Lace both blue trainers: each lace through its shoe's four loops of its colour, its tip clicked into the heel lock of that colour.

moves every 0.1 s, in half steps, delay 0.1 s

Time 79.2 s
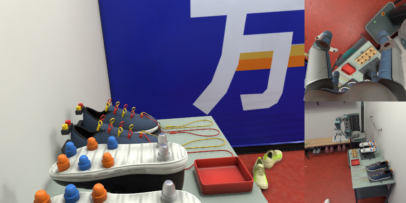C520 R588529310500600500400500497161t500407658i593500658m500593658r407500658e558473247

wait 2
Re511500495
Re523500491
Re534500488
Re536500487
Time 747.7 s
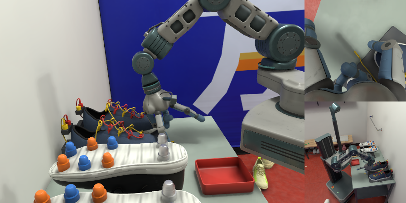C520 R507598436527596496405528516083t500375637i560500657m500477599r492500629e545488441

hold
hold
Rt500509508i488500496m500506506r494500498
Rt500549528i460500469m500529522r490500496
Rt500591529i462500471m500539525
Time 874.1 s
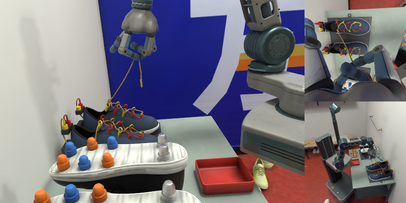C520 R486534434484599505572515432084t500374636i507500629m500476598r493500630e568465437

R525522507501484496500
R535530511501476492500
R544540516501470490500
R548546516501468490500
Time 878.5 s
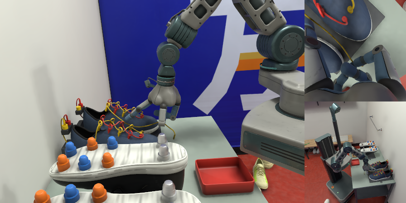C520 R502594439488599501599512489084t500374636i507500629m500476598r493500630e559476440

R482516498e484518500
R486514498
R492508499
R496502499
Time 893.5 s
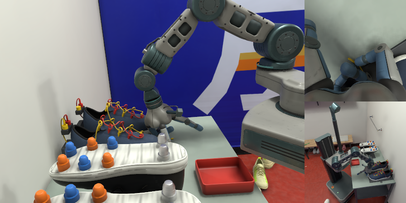C520 R508611439527596503404527492081t500376638i511500628m500476598r489500628e539495439

Ri493500496r507500496
Ri493500495r507500496
hold
hold
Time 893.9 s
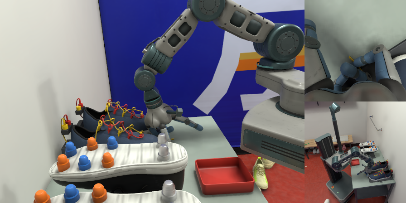C520 R508610439527596503404527492081t500376638i508500629m500476598r492500628e539495439

hold
hold
hold
hold
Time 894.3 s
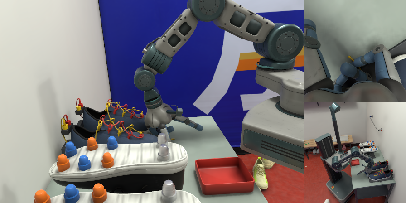C520 R508610439527596503404527492081t500376638i508500629m500476598r492500629e539495439

R502496500
R502488500
R502478500
R502470500
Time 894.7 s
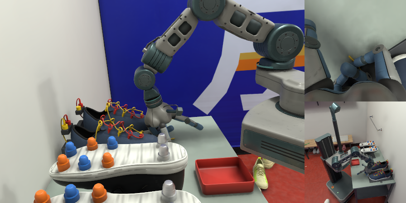C520 R508609439527596503404528493081t500376638i508500629m500476598r492500629e540494439

R500472500
R500478500
hold
R500496500
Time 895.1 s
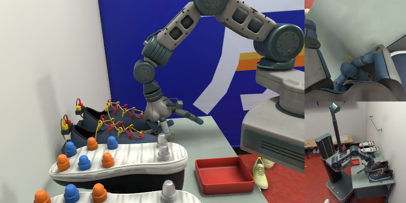C520 R508604439528596503404528493081t500376638i508500629m500476598r492500629e542491439

hold
hold
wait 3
R500490500
R498474500500500502500
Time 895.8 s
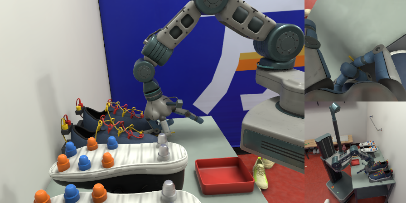C520 R508603439528596503404528493081t500376638i508500629m500476598r492500629e542490439

R492448499499502508500
R486422500498504512500
R480400501498504518500e558452508
R469392502499506522500e564452506
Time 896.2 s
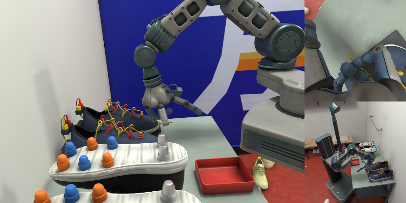C520 R506590439521598501402521494081t500376638i508500629m500476598r492500629e548484440

R453398502499506526500e552462505
R436414500498506530500
R413438501500506534500
R397452501501506538500
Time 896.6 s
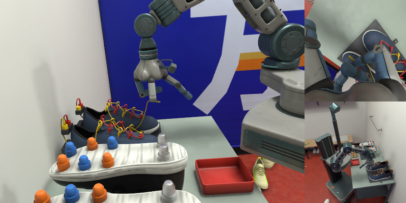C520 R494570439500600500400500498081t500376638i508500629m500476598r492500629e559475441

R385460499500506542500
R383462501500508542500
R385464501502508543500
R387468503502508543500
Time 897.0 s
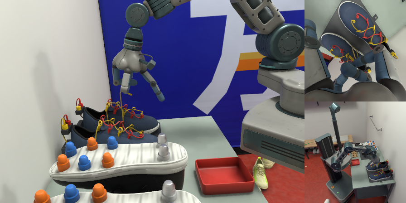C520 R469561439471596501404471503081t500376638i508500629m500476598r492500629e557476441

R390476506500512542500
R396484508501516540500
R402494509501520538500
R408500512503522537500e464540485
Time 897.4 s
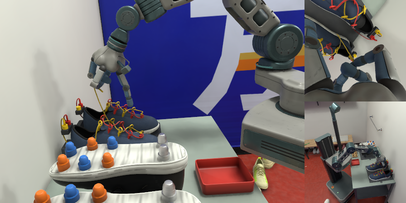C520 R445556440445584505417445512081t500376638i508500629m500476598r492500629e551479439

R415506515503524535500e462542481
R429512521505528535500
R446524527510536534500
R468534532512540530500
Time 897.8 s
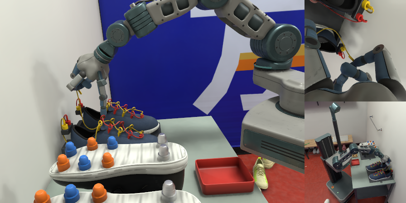C520 R428557444429568520437427524081t500376638i508500629m500476598r492500629e542487435

R481540534513540526500
R489540535513536524500
R492538529510526515500
R495532522507514509500
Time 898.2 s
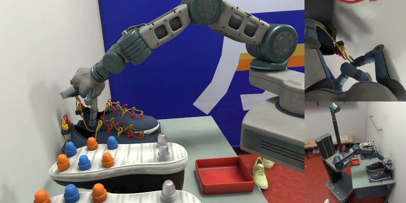C520 R423564451427552543458415532081t500376638i508500629m500476598r492500629e534497427

R498522516
R499516508502502500500
R499506504
R500502500
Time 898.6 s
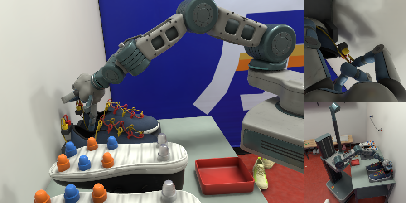C520 R423568454427550548462413532081t500376638i508500629m500476598r492500629e530502426

hold
hold
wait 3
R500500500502502502500
R500502498505504507500
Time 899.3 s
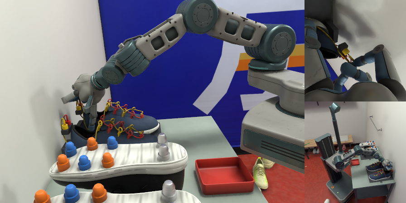C520 R423568455428550548462413532081t500376638i508500629m500476598r492500629e530502426

R501502496509506509500
R503504496511506511500
R502502498509506511500
R502502500507504507500
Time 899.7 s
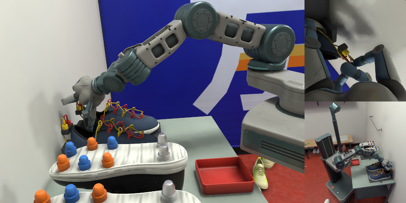C520 R423569454426541553469409528081t500376638i508500629m500476598r492500629e529505423

R500500500503502504500
hold
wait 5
R500502500
R502504500
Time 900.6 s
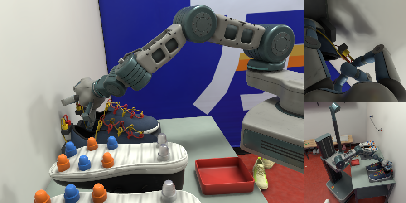C520 R423569454426538555472408527081t500376638i508500629m500476598r492500629e528507421

R502506500
R502506502
R500506502
R500506500
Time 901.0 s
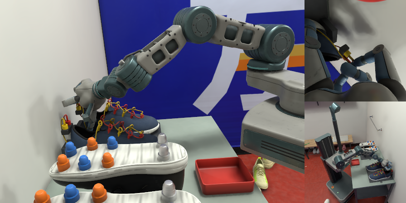C520 R423570454426538555472408527081t500376638i508500629m500476598r492500629e528508421

R500506500
R500506500
hold
R500504500
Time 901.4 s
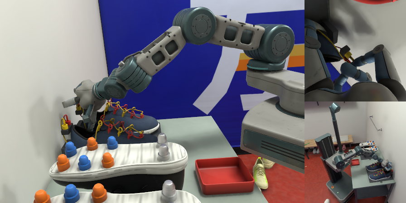C520 R423571454426538555472408527081t500376638i508500629m500476598r492500629e528509421

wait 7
R500504500
hold
R500506500
hold
hold
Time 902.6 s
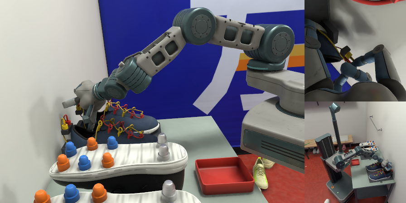C520 R423571454426538555472408527081t500376638i508500629m500476598r492500629e528509421

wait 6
Ri499500500r491500507
Ri499500500r494500500
Ri501500500r490500508
Ri501500500r489500507
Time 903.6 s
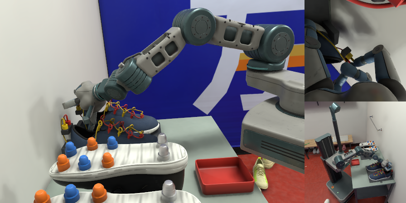C520 R423572454426539555472408527081t500376638i507500629m500476598r487500631e527509421

Rr489500507
Rr489500506
Rr488500506
Rr488500506
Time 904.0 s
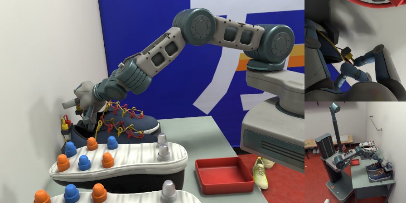C520 R423572454426538555472408527081t500377638i508500629m500476598r476500639e527509421

Rr488500505
Rt500496496r487500504
Rt500493494r487500504
Rr489500503
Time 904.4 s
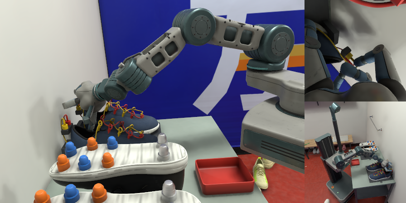C520 R423572454426538555472408527081t500376637i508500629m500476598r461500646e527509421

Rr493500503
Rt500502502r497500503
Rt500504503
R498498502t500503503r499500503
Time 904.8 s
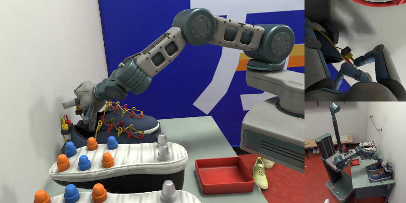C520 R423572454426538555472408527086t500371633i508500629m500476598r452500650e527509421

R497492504r498500503
R497484506t500499499
R500478502r496500502
R502474500500500498500r496500502
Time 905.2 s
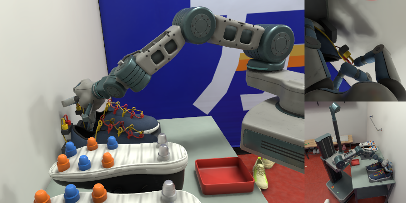C520 R423569455426538555472408527084t500374635i508500629m500476598r450500653e527508421

R506470499493496491500r496500502
R510468499483492480500r496500502
R514464500476490471500r496500502e531440538
R516462498472486466500r496500502
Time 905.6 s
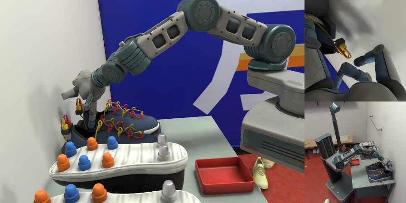C520 R424563454429550549462413532083t500375636i508500629m500476598r445500655e531501424

R515466496474486468500r495500502
R512474498479490473500r495500502
R504486497488494482500r496500501
R500494498495496493500
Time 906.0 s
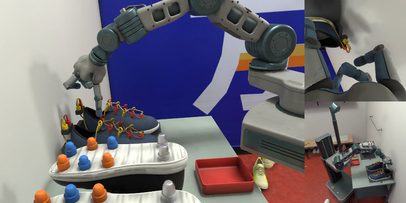C520 R427558454438570534443429541083t500375636i508500629m500476598r439500657e535491432

hold
R502500502
Rt500506505i504500499m500504505r507500498
Rt500545527i512500495m500527521r538500473
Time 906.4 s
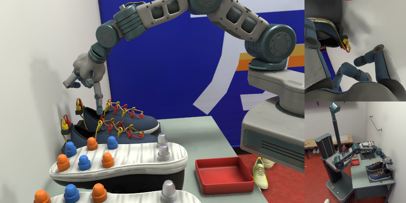C520 R428557453438572533441430542083t500375636i508500629m500476598r438500657e535490433

Rt500588531m500542526r540500467
Rt500608515m500537520
Rt500579497i504500499m500522508
hold
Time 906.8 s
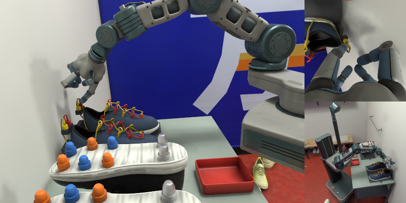C520 R428557453438572533441430542022t500473667i519500625m500514623r478500627e535490433

Rt500516493m500505500
hold
hold
Rt500498500m500496502
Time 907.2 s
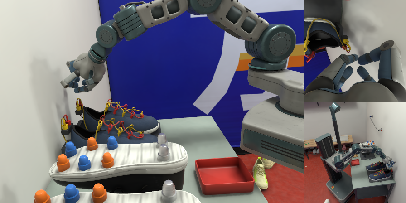C520 R428557453438572533441430542002t500499658i521500625m500520624r479500624e535490433

Rt500492501m500495502
Rt500492501m500495502
Rt500484505m500495502
Rt500473509m500495502
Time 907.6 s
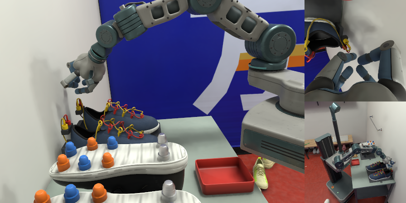C520 R428557453438572533441430542005t500492659i521500625m500516626r479500624e535490433

Rt500473508m500495501
Rt500472505m500494501
Rt500472502m500494499
Rt500472500m500494498
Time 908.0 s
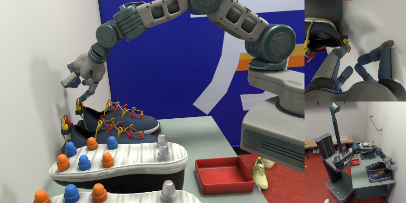C520 R428557453438572533441430542033t500458668i521500625m500510628r479500624e535490433

Rt500473497m500493496
Rt500478496m500493496
Rt500481495m500493496
Rt500489496m500495500
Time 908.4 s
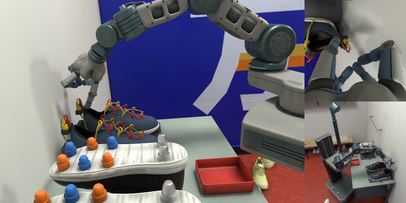C520 R428557453438572533441430542058t500425665i521500625m500502624r479500624e535490433

Rt500486495m500494499
Rt500481492m500493494
Rt500480491m500493492
Rt500485492m500493492
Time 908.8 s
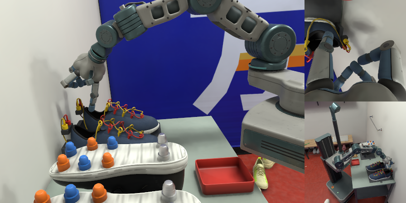C520 R428557453438572533441430542071t500405658i521500625m500494620r479500624e535490433

Rt500487492m500494493
Rt500488492m500494494
Rt500488491m500494494
Rt500490492m500495494
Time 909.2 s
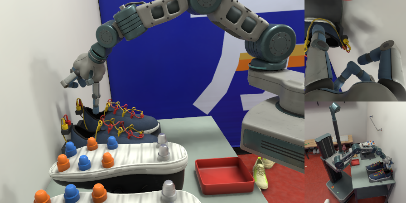C520 R428557453438572533441430542081t500387648i521500625m500487612r479500624e535490433

Rt500491492m500495494
Rt500492492m500495493
Rm500495493
Rt500497497m500495493
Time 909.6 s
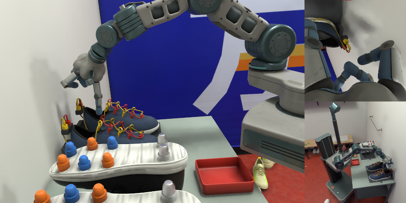C520 R428557453438572533441430542086t500376638i521500625m500481605r479500624e535490433

Ri495500502m500496494r505500502
hold
Ri495500502r505500502
Ri495500502r505500502
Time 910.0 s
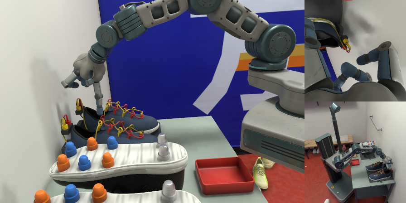C520 R428557453438572533441430542084t500374636i517500626m500477598r483500626e535490433

Ri495500502r505500502
Ri495500501r505500501
Ri494500500r506500500
Ri494500498r506500499
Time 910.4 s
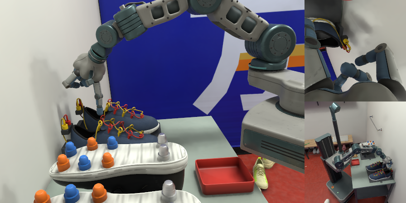C520 R428557453438572533441430542083t500374636i511500628m500476598r488500628e535490433

Ri493500497r506500498
Ri493500496r507500497
Ri493500496r507500496
Ri493500495r507500495
Rr507500494
R500502500i493500494
R496510501
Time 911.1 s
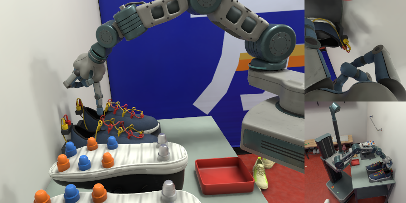C520 R428557453438572533441430542083t500374636i507500628m500476598r493500628e535490433

R492520501
R488528502
R484532502
R484536502
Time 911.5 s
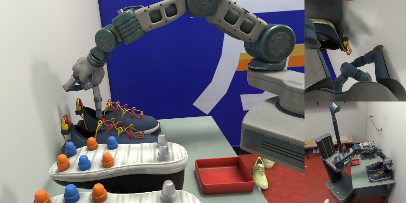C520 R426561454438572533441430542083t500374636i507500628m500476598r493500628e533492433

R486534502
R492528501500500500500
R496520501
R498514502
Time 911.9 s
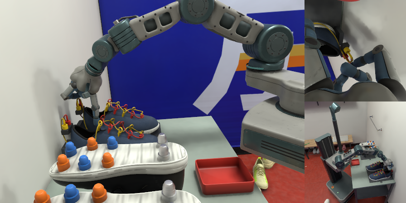C520 R423568454439572533441431542083t500374636i507500628m500476598r493500628e529496433

R500512500
R500512500
R500514500r507500495
R500516500
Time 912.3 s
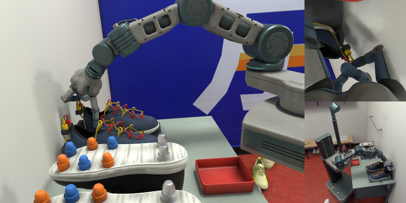C520 R423570454438571533442430542083t500374636i507500628m500476598r493500628e528497433

R500518500
R500520500
R500520502
R500520502
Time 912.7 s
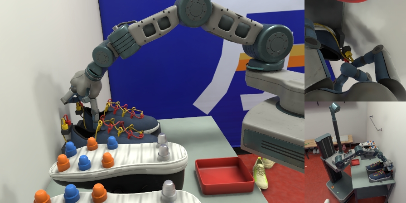C520 R422572454438571533442430542083t500374636i507500628m500476598r493500627e528498433

R500524502
Ri493500496
hold
hold
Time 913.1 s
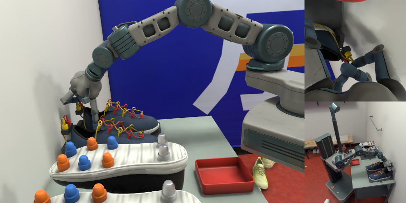C520 R422572454438571533442430542083t500374636i507500627m500476598r494500627e528498433

R502516502
R502510502
R502502502i493500496
R502492500
R502486500r507500495
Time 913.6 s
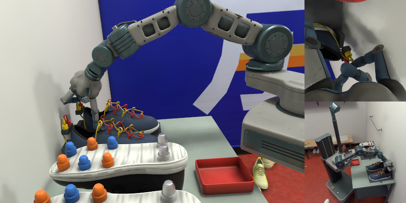C520 R422571454438572533441431542083t500374636i507500628m500476598r494500628e528498433

R502484498
hold
hold
hold
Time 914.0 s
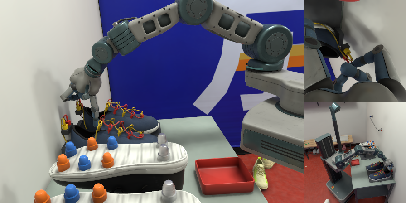C520 R423569454439572533441431542083t500374636i507500629m500476598r493500629e529496432

hold
Ri492500494
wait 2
R502504500i492500493
R502508502
R500512502
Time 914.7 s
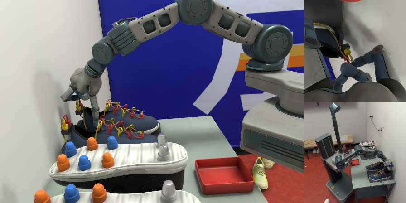C520 R423569454439572533441431542083t500374636i507500629m500476598r493500629e529496432

R500514500
R500512500
R502514500e500510500
R500516502e502516502
